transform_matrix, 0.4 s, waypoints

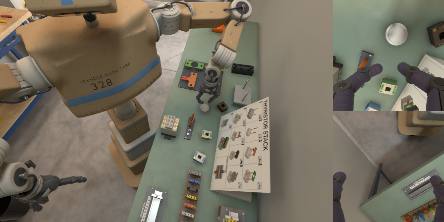R 314 -352 290, 0 0 -100, 0 100 0, 126, tips 0 -74 146, 0 74 147. L 248 371 129, 6 -3 -100, 47 88 0, 22, tips 0 22 145, 0 -17 145. Base. Camera 567 -106 918, -43 29 -86, 57 82 -1
right matrix: -1.000 0.001 -0.002 0.314 0.001 1.000 0.000 -0.352 0.002 0.000 -1.000 0.290; gripper: 0.126; thumb: 0.000 -0.074 0.146; index: 0.000 0.074 0.147
left matrix: -0.881 0.469 0.057 0.248 0.469 0.883 -0.025 0.371 -0.063 0.004 -0.998 0.129; gripper: 0.022; thumb: 0.000 0.022 0.145; index: 0.000 -0.017 0.145
base: 0.000 0.000 0.000

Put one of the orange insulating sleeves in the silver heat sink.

right matrix: -1.000 0.001 -0.001 0.314 0.001 1.000 0.001 -0.353 0.001 0.001 -1.000 0.290
left matrix: -0.626 0.780 0.002 0.251 0.780 0.626 -0.003 0.291 -0.004 -0.001 -1.000 0.121; gripper: 0.030; thumb: 0.000 0.024 0.146; index: 0.000 -0.023 0.147
